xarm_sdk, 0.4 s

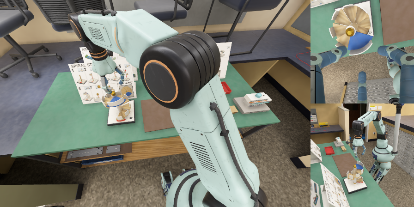R 464 359 333, -1 1 -100, -66 -75 0, 67, tips 0 -41 146, 36 21 146, -35 21 146. Base. Camera 44 201 726, 58 -8 -81, -13 -99 0
arm.set_servo_cartesian([463.5, 359.4, 332.9, -179.8, 0.6, -41.0])
arm.set_gripper_position(398)
arm.move_thumb(0.0, -41.2, 146.3)
arm.move_index(36.0, 20.8, 146.2)
arm.move_middle(-35.5, 20.7, 146.4)
base.move(0.0, 0.0, 0.0)

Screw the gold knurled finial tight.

finish()
